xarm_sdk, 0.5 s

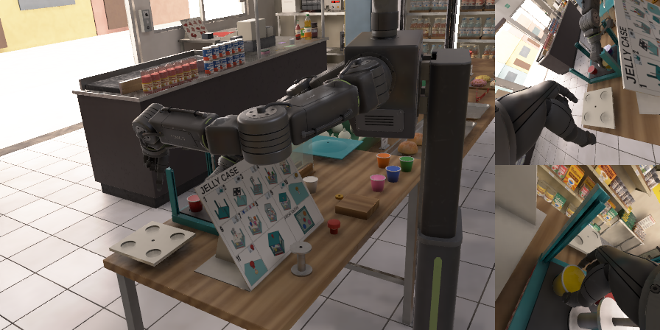R 551 38 83, 1 0 -100, 57 82 1, 30, tips 13 10 104, 13 68 105, 5 38 53, -8 35 47, -18 35 42. L 555 337 295, 15 7 -99, -43 90 0, 43, tips 13 -1 105, 13 -77 106, 5 -37 62, -9 -34 56, -18 -32 50. Base. Camera -82 1285 763, 36 -86 -37, -93 -36 -8
right.set_servo_cartesian([551.4, 37.9, 83.1, 179.5, 0.3, 145.4])
right.set_gripper_position(316)
right.move_thumb(12.9, 10.3, 104.3)
right.move_index(12.9, 67.8, 105.1)
right.move_middle(5.4, 37.7, 52.8)
right.move_ring(-8.0, 35.1, 47.1)
right.move_little(-18.4, 35.1, 42.4)
left.set_servo_cartesian([554.6, 336.5, 295.1, 180.0, 9.8, -154.7])
left.set_gripper_position(455)
left.move_thumb(12.9, -1.1, 104.9)
left.move_index(12.7, -76.9, 105.6)
left.move_middle(5.2, -36.7, 62.2)
left.move_ring(-8.7, -33.9, 55.7)
left.move_little(-17.6, -32.5, 49.7)
base.move(0.0, 0.0, 0.0)

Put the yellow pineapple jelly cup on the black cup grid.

right.set_servo_cartesian([551.1, 37.8, 79.1, 179.2, 0.6, 145.4])
right.set_gripper_position(164)
right.move_thumb(12.9, 12.3, 104.3)
right.move_index(12.9, 64.9, 105.1)
right.move_middle(5.4, 37.8, 52.7)
right.move_ring(-8.1, 35.3, 47.0)
right.move_little(-18.2, 35.1, 42.3)
left.set_servo_cartesian([554.6, 336.5, 295.2, 180.0, 9.8, -154.7])
left.set_gripper_position(456)
left.move_thumb(12.9, -1.2, 104.9)
left.move_index(12.7, -77.0, 105.6)
left.move_middle(5.2, -36.1, 62.6)
left.move_ring(-8.7, -34.0, 55.7)
left.move_little(-17.3, -32.4, 49.7)
